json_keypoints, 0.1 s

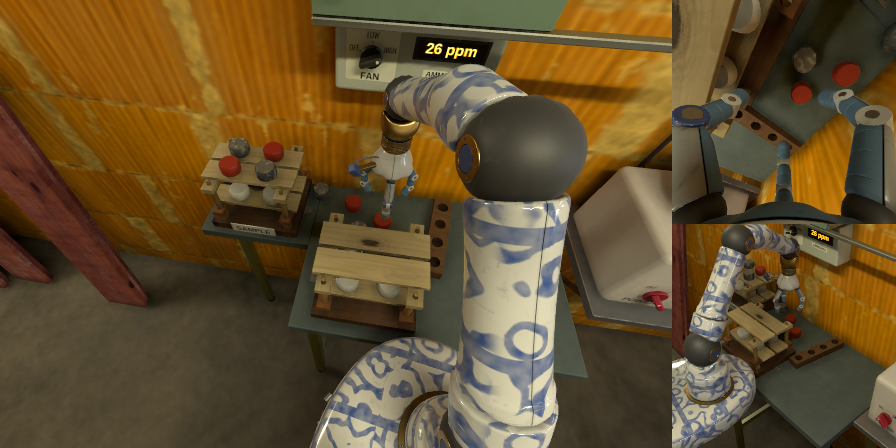R 504 206 979, -7 -1 -100, 98 18 -7, 87, tips 0 -52 147, 44 26 146, -44 25 147. Base. Head 18 55. Camera 9 173 1555, 55 17 -82, 30 -95 0
{"arm": {"points": [511.7, 207.5, 1099.0, 451.5, 196.1, 982.9, 555.9, 215.7, 975.7], "thumb": [0.0, -51.8, 146.6], "index": [44.0, 25.7, 146.1], "middle": [-44.3, 25.5, 146.6]}, "base": [0.0, 0.0, 0.000], "head": [0.308, 0.960]}

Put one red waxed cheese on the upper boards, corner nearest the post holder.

{"arm": {"points": [536.2, 205.8, 1050.3, 480.7, 195.5, 931.8, 585.3, 216.0, 929.0], "thumb": [0.0, -52.3, 146.5], "middle": [-44.4, 25.5, 146.7]}}
